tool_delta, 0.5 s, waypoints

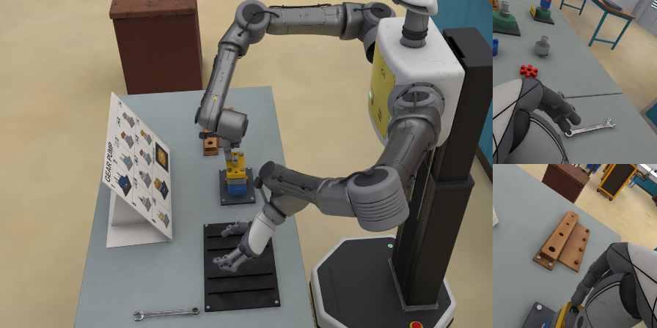R -95 1166 1365, -5 100 1, -1 -1 100, 3, tips 17 37 122, 18 65 124, 7 47 80, -11 44 71. L -97 1122 949, -78 59 23, 13 -21 97, 68, tips 12 -9 134, 26 -93 135, 7 -93 135, -11 -44 71. Base. Camera 1279, -2 66 75, 100 3 0

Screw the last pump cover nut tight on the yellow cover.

R500500502498500526498t500506498i501493497m500500496r500500497 L500500500500500500501t500500500i500500500m500499500r500500499 B500500500
